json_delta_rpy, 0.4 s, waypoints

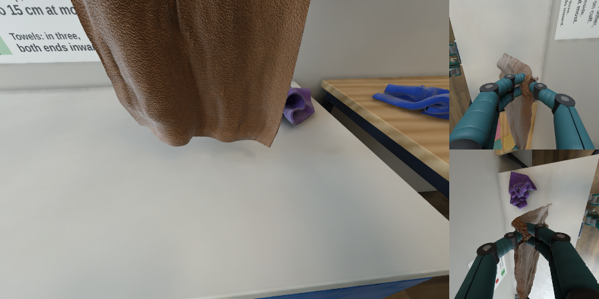R 420 -104 1264, 41 -1 -91, -91 -1 -41, 0, tips 0 -8 146, 12 6 146, -12 7 147. L 426 106 1266, 42 0 -91, 91 -1 42, 0, tips 0 12 146, 12 -5 146, -12 -5 145. Base. Head -6 40. Camera 192 -8 1052, 76 -8 -64, -10 -100 0

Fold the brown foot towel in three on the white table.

{"right": {"position": {"x": -0.2, "y": 0.7, "z": 4.0}, "rotation": {"roll": -0.1, "pitch": -0.2, "yaw": -0.1}, "thumb": {"thumb_x": 0.0, "thumb_y": 26.1, "thumb_z": -15.5}, "index": {"index_x": 0.0, "index_y": -17.1, "index_z": -9.3}, "middle": {"middle_x": 0.0, "middle_y": -19.8, "middle_z": -9.6}}, "left": {"position": {"x": 0.0, "y": 1.3, "z": 4.8}, "rotation": {"roll": -0.2, "pitch": -0.5, "yaw": -0.1}, "thumb": {"thumb_x": 0.0, "thumb_y": -26.1, "thumb_z": -14.4}, "index": {"index_x": 0.0, "index_y": 18.4, "index_z": -10.0}, "middle": {"middle_x": 0.0, "middle_y": 16.6, "middle_z": -8.8}}, "base": {"forward": -0.1, "left": 0.0, "turn_left": 0.0}}
